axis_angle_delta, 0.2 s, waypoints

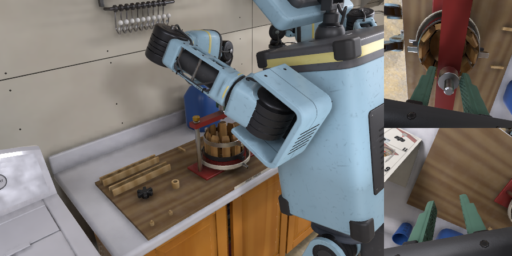R 469 -349 265, 0 0 -100, -66 75 1, 37. L 424 23 254, 1 -1 -100, 99 -12 1, 37. Base. Camera -395 777 679, 73 -54 -42, -62 -78 -8

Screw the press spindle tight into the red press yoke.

right position: 0.0 0.0 0.0
left position: 0.0 0.0 0.0; rotation: 0.00 0.00 -1.00 7.0; gripper: 2.6
base: 0.0 0.0 0.0
